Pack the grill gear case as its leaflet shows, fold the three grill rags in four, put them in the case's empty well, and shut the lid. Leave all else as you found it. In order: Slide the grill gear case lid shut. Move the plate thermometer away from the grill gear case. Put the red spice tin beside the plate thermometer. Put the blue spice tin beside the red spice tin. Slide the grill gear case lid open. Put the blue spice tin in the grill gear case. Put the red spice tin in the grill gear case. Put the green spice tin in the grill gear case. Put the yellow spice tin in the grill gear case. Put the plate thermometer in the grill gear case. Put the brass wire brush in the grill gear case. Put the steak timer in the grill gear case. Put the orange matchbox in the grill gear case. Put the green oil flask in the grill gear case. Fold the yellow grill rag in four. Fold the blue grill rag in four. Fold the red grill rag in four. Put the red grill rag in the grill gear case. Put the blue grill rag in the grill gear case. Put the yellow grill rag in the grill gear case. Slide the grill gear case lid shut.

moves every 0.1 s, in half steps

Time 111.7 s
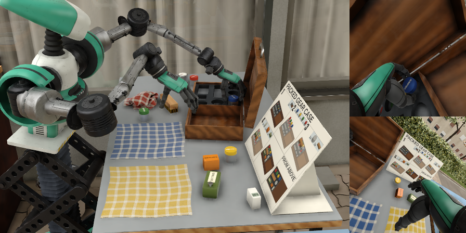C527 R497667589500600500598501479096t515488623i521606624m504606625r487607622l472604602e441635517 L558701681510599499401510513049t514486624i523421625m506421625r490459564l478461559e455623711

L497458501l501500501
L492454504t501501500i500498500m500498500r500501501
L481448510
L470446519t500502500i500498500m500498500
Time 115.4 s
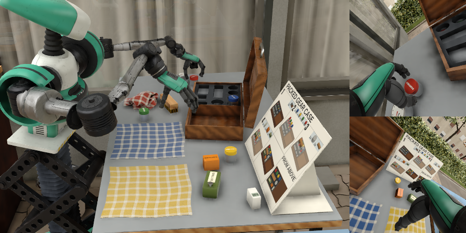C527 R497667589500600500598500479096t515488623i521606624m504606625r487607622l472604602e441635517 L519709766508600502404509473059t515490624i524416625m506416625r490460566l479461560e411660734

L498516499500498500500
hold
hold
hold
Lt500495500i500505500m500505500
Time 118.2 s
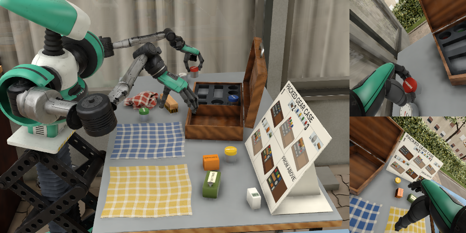C527 R497667589500600500598500479096t515488623i521606624m504606625r487607622l472604602e441635517 L519697766508600502404509472038t515481624i524428625m506429625r490459557l479459552e411658734

L525436467t501482496r499499499l500499499
L535448457500506500500r500499499
L543464448500512500500
L551480442500516500500
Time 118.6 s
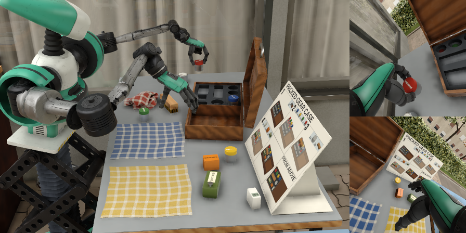C527 R497667589500600500598500479096t515488623i521606624m504606625r487607622l472604602e441635517 L525687757508600502403509477037t515481624i524428625m506429625r490458556l478458551e416652735

L558490436501520498500
L563496434501522498500
L566498431501524498500e559408483
L569498429501524498500e571418471
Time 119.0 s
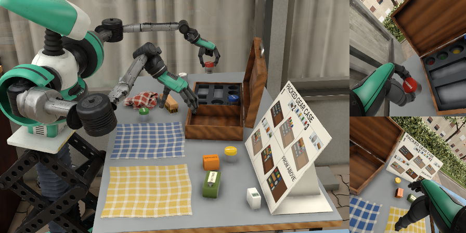C527 R497667589500600500598500479096t515488623i521606624m504606625r487607622l472604602e441635517 L538685744509600501401509492037t515480624i524428625m506429625r490458556l478458551e426635733

L570500426499526497500
L569498429499524497500
L561502439499520497500
L550508452499516497500
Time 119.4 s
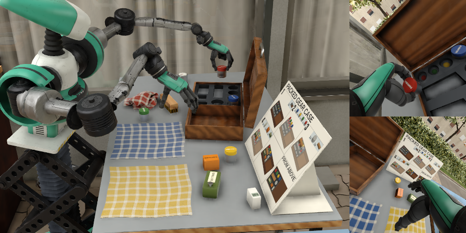C527 R497667589500600500598500479096t515488623i521606624m504606625r487607622l472604602e441635517 L551686729509600500401509508037t515480624i524428625m506429625r490458556l478458551e441626725

L540514466499510497500
L534522476501506498500
L530528483
L525530490
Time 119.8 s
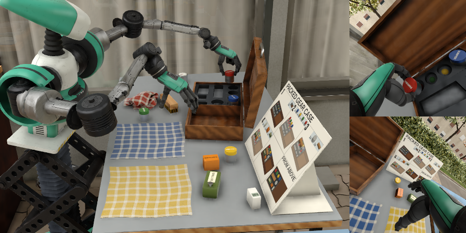C527 R497667589500600500598500479096t515488623i521606624m504606625r487607622l472604602e441635517 L559690724510600499401510514037t515480624i524428625m506429625r490458556l478458551e449628718

L520526492
L514518497
hold
L500500500
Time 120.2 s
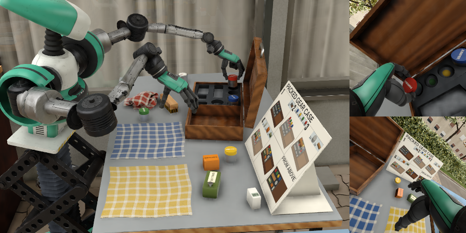C527 R497667589500600500598500479096t515488623i521606624m504606625r487607622l472604602e441635517 L562694723510600499401510514037t515480624i524428625m506429625r490458556l478458551e453631715

hold
hold
L500502500
L502506501t502482496r500499500
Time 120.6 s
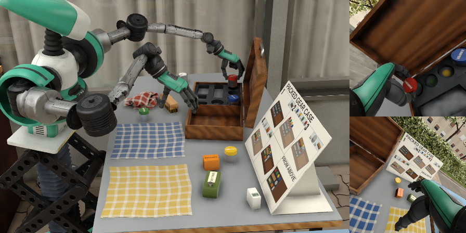C527 R497667589500600500598500479096t515488623i521606624m504606625r487607622l472604602e441635516 L562694723510599499401510514037t515480624i524428625m506429625r490458556l478458551e453631716

L504508501
L504508500
L504508500
L502510501
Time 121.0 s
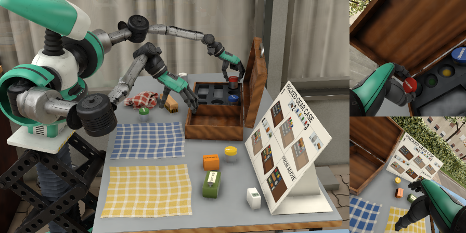C527 R497667589500600500598500479096t515488623i521606624m504606625r487607622l472604602e441635516 L563696723510599499401510514037t515480624i524428625m506429625r490457556l478458551e454632714

L499508502
L500508500
L500508500
L498508499
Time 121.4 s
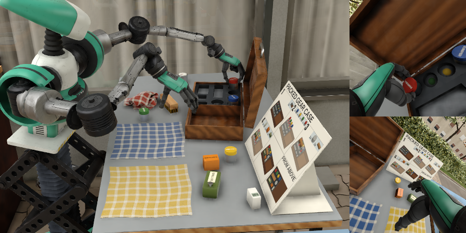C527 R497667589500600500598500479096t515488623i521606624m504606625r487607622l472604602e441635516 L563699723510599499401510514037t515480624i524428625m506429625r490457556l478458551e455633714

L498506499
L500508500
L500508500
L500508500
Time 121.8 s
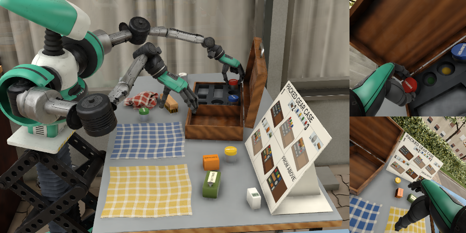C527 R497667589500600500598500479096t515488623i521606624m504606625r487607622l472604602e441635516 L563700723510599499401510514037t515480624i524428625m506429625r490457556l478458551e455634714

L500508500
L500506500
L497506501
hold
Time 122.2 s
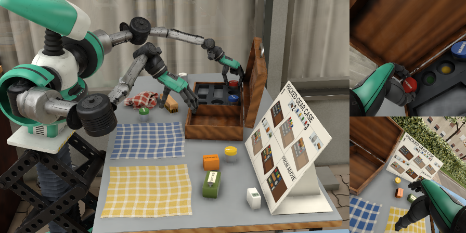C527 R497667589500600500598500479096t515488623i521606624m504606625r487607622l472604602e441635517 L563702723510599499401510514037t515480624i524428625m506429625r490457556l478458551e456634713

hold
L500502500
hold
L500502500
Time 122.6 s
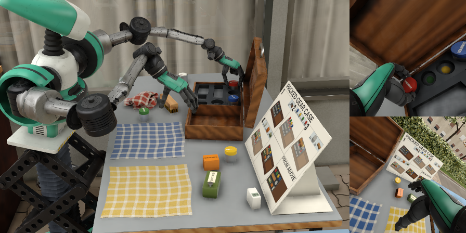C527 R497667589500600500598500479096t515488623i521606624m504606625r487607622l472604602e441635517 L563702723510599499401510514037t515480624i524428625m506429625r490457556l478458551e456633713

Lt502488498i499507499m500506498
Lt500497500i500502500m500502500
Lt500501500i500499500m500499500
Lt500501500i500499500m500499500
Lt500502500i500498500m500498500
Lt500502500i500498500m500498500
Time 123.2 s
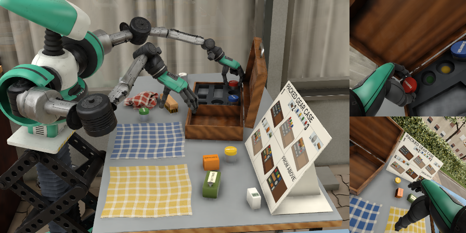C527 R497667589500600500598500479096t515488623i521606624m504606625r487607622l472604602e441635516 L563702723510599499401510514042t515482624i524426626m506427626r490457556l478458551e456634713

Lt500504500i500495500m500494500r500501502l500501501
Lt500503500l500501503
Lt500501500r500502506l500501503
Lr500501504l501501505
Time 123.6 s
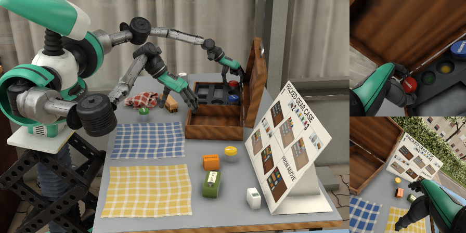C527 R497667589500600500598500479096t515488623i521606624m504606625r487607622l472604602e441635517 L563702723510599499401510514050t515486624i524421626m506421626r490459559l478460553e456634713

Ll500501504
Lr500500502l500500503
Lr500500502l500500502
hold
Lr500500502l501500501
L500496500r500500502l500500501
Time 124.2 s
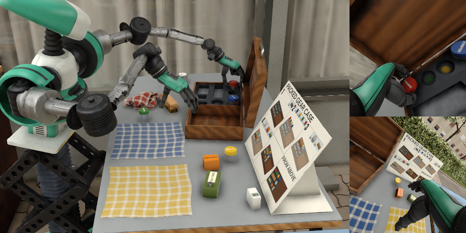C527 R497667589500600500598500479096t515488623i521606624m504606625r487607622l472604602e441635517 L563702723510599499401510514049t515485624i524421626m506421626r490459564l478460558e456634713

L500484500l500500501
L498470499t500501500r500500502
L496458499
Re500498500 L489452496t500502500i500498500m500499500l501501501e486466510
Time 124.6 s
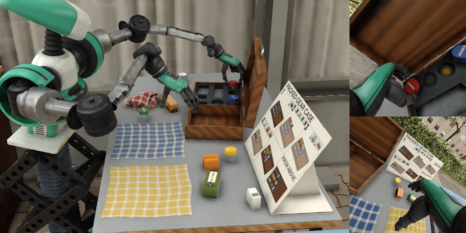C527 R497667589500600500598501479096t515488623i521606624m504606625r487607622l472604602e441635517 L563697723510599499401510514050t515485624i524421626m506421626r490459566l478460559e455631714

Re500496500 L477446494500502500500e472454519
L462444488500504500500t500502500i500498500m500498500
L443452481500510500500
L431466473499516502500t500502500i500498500m500498500
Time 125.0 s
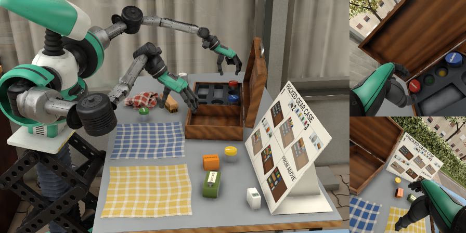C527 R497667589499600500598501479096t515488623i521606624m504606625r487607622l472604602e441635516 L556687721511599499402511517054t515487624i524419626m506419626r490459566l479461560e446622720

L422484463499524502500
L418496457499530502500t500502500m500498500
L411504452499536504500
L406504448499538504500i500499500
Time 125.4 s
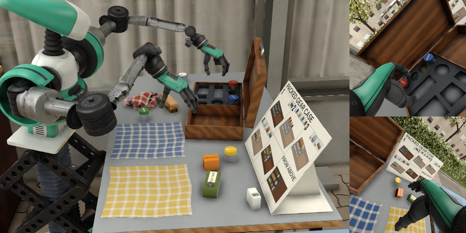C527 R497667589499600500598501479096t515488623i521606624m504606625r487607622l472604602e441635516 L539685712510599497407510535057t515489624i524418626m506417626r490459566l479461560e430626730

L409504445499538504500e433656533
L416502446499536502500t500501500i500498500m500499500e448668509
L413502457499534502500e455628494
L413502457501534503500t500501500e459586489
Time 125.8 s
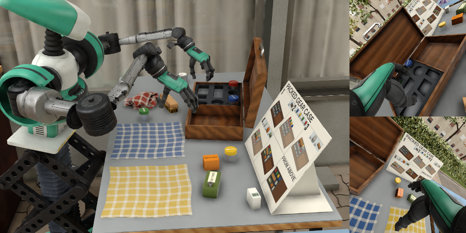C527 R497667589500600500598501479096t515488623i521606624m504606625r487607622l472604602e441635516 L522685702509599495419511557059t515490624i524416626m506416626r490459566l479461560e418656734

L415502460500532504500t500501500m500499500e461562490
L419502464500530504500t500501500e466548489
L421506467499530504500e466540489
L423506465499528502500
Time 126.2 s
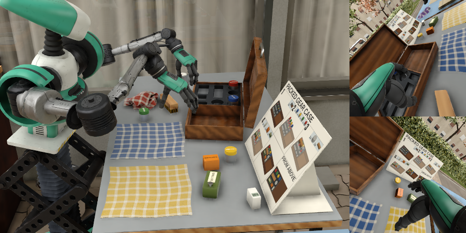C527 R497667589500600500598501479096t515488623i521606624m504606625r487607622l472604602e441635516 L505685693507600493433510573061t515491624i524416626m506415626r490459566l479461560e410668731

L423508467499528502500
L423510467501528503500t500501500i500499500m500499500
L422512469500526504500
L422512469499526502500
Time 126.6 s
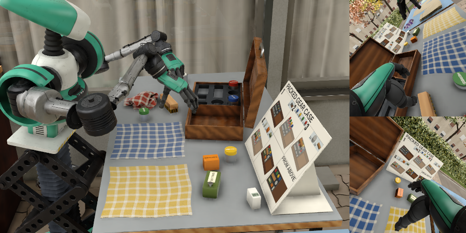C527 R497667589499600500598501479096t515488623i521606624m504606625r487607622l472604602e441635516 L490687686506600493448509585062t515491624i524415626m506415626r490459566l479461560e402675728

L419514470499526502500
L415514471499528502500
L411516469499528502500
L412518468499528502500
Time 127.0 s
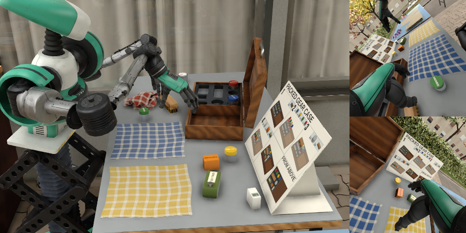C527 R497667589499600500598501479096t515488623i521606624m504606625r487607622l472604602e441635516 L473690680505600492464510593062t515492624i524415626m506415626r490459566l479461560e393682723

L424524474501524503500
L440532482501518503500e451506482
L463536491
L482532498499504502500
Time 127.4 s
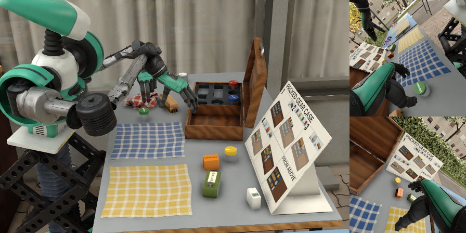C527 R497667589500600500598500479096t515488623i521606624m504606625r487607622l472604602e441635516 L460696675503600492476509597062t515492624i524415626m506415626r490459566l479461560e383684719

L493520502
L497508501
hold
hold
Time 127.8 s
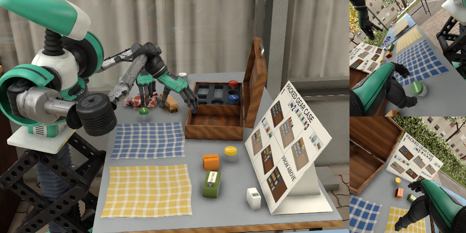C527 R497667589500600500598500479096t515488623i521606624m504606625r487607622l472604602e441635516 L460699675502600491477509597062t515492624i524415626m506415626r490459566l479461560e381685718

L498512499t500499500i500501500m500501500
L498528499m500502500
L497542497t501495500i499502500r500500499l500500499
L495546496t500499500i500501500r500501500
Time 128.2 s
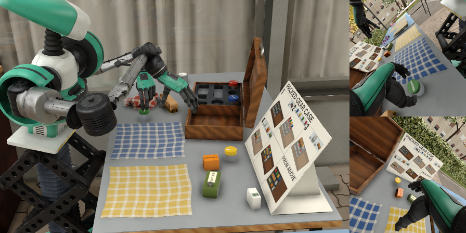C527 R497667589500600500598500479096t515488623i521606624m504606625r487607622l472604602e441635516 L459705675502600491477509597058t515489624i524416626m506416626r490459566l479461560e379685717

L496538499499498502500t500496500i500502500m500502499r500500499
L498528499t500501500i500501500m500500499r499500500
L498516499
Lm500499500l500500501
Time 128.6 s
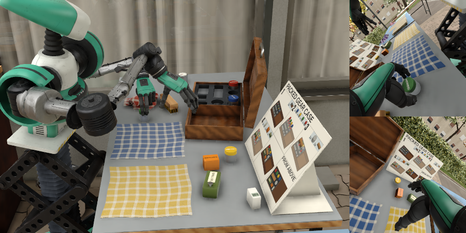C527 R497667589500600500598500479096t515488623i521606624m504606625r487607622l472604602e441635516 L459710675501600491476509597057t515489624i524417626m506417625r490460566l479461559e376686715

hold
hold
Lt500495500i500505500m500505501
hold
Lt500495500m500505500
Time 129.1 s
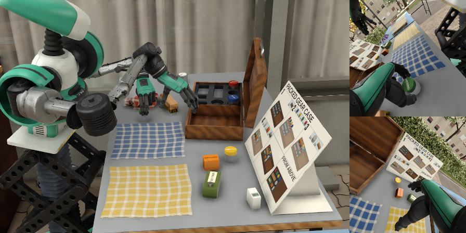C527 R497667589500600500598500479096t515488623i521606624m504606625r487607622l472604602e441635516 L459710675502600491476509597050t515486624i524421626m506421626r490460566l479461560e376686715

Lt500496500i500505500m500506500
Lt500496500i500505500m500506500
Lt500496500i500505500
Lt500496500i500506500m500506500
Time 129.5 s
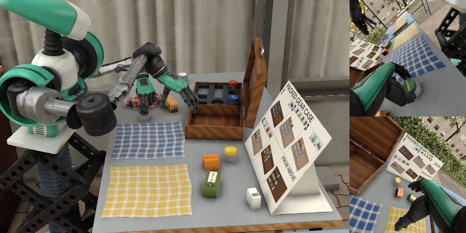C527 R497667589500600500598500479096t515488623i521606624m504606625r487607622l472604602e441635516 L459710675502600491476509597041t515482624i524427626m506426626r490460566l479461560e376686715

Lt500501500i500506500m500501500
Li500506500
Lt500493499i500502499m500503499l500500499
Lt501485498i499503499m500507498r500500497l501500497
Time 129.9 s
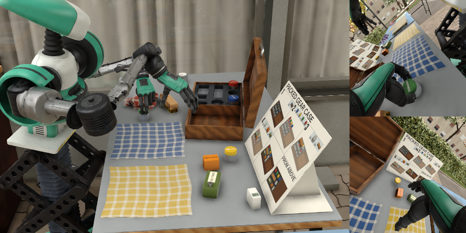C527 R497667589500600500598500479096t515488623i521606624m504606625r487607622l472604602e441635516 L459710675502600491476509597039t515483624i524430626m506428626r490460566l478461559e376686715

Lt501487498i499502499m500505498
Lt501488498i499504499m500506498l501499497
Lt501488498i500505499r500500497l501499497
Li500506499m500507498
Lt501488498r500500497l500500498
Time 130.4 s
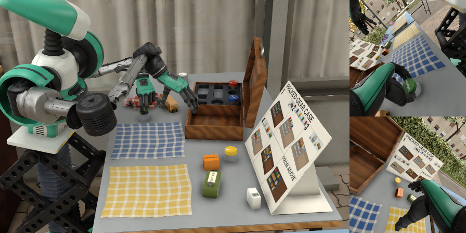C527 R497667589500600500598500479096t515488623i521606624m504606625r487607622l472604602e441635516 L459710675502600491476509597038t515481624i524429625m507427625r490460561l479460555e376686715

Lt501487498r500499497l500500498
L500490500l500500498
L502476501t501486498i499506499m499508498r500499497l500499498
L503460499l500499498
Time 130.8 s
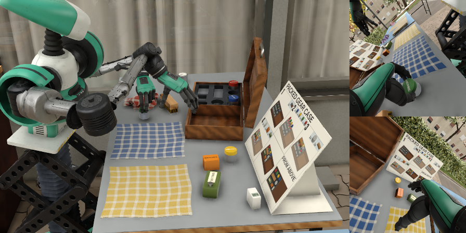C527 R497667589500600500598500479096t515488623i521606624m504606625r487607622l472604602e441635516 L459707675502600491476509597037t515481624i524429625m506428625r490459558l478460552e377686715

L503446499t501486497r500499498
L512436502502498501500t501485497l500499499
L527434508503494499500t501483496i499507498m500509497r500499499
L542440513501488498500i499508498r500499499
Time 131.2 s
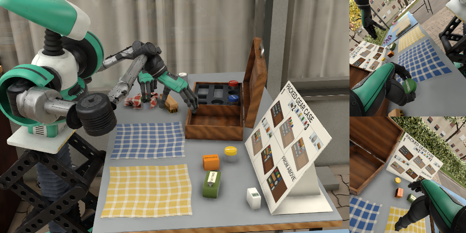C527 R497667589500600500598500479096t515488623i521606624m504606625r487607622l472604602e441635516 L463695676503600492473508596037t515480624i524429625m506428625r490458557l478458551e384684719

L555446518500484500500
L564456523500480500500
L569466526500476500500
L571476526501474498500e540472523
